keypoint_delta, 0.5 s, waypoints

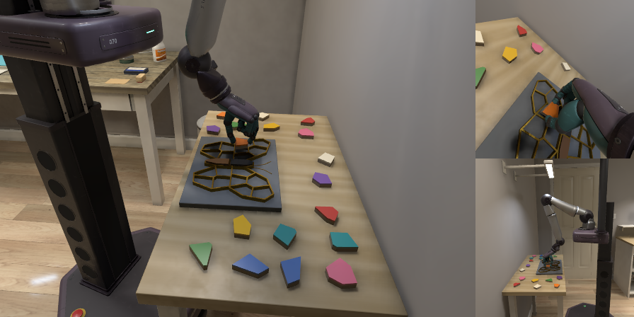R 19 391 708, 0 100 0, 100 0 -2, 18, tips 15 22 124, 15 66 125, 7 45 62, -10 41 56, -22 41 51. Base. Camera 444, 1 54 84, 100 -2 0

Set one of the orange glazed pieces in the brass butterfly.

R502506500514499499483499500t501509498i501491498m500500500r499502499l500500500
